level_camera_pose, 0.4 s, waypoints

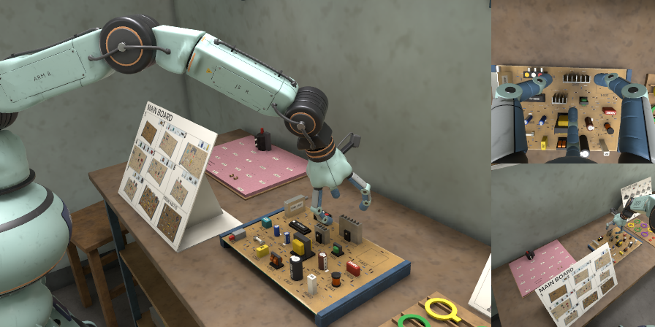R 162 505 881, 29 94 20, 12 17 -98, 73, tips 0 -45 147, 39 22 147, -38 22 147. Base. Camera 626, -4 40 92, 100 9 0
R541626470529594520512517402073t500500500i500500500m500500500 B500500500

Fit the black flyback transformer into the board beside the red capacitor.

R540626471529594519512516402073m501499499 B501546500
